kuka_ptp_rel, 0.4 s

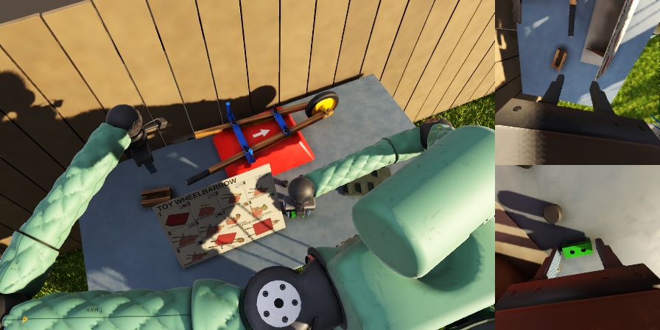R joints 48 31 -94 121 -135 87 -69, 440 11 20, 0 0 -100, -31 -95 0, 66. L joints 93 76 -91 120 91 -91 -45, 630 441 402, 0 0 -100, -100 -2 0, 50. Torso joints 793. Base. Camera -5 283 1303, 49 -11 -87, -35 -93 -8

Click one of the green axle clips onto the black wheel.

R: PTP_REL {A1 -0.02, A2 -0.04, A3 -0.06, A4 -0.06, A5 0.03, A6 0.03, A7 0.03}
R: GRIP(25.9)
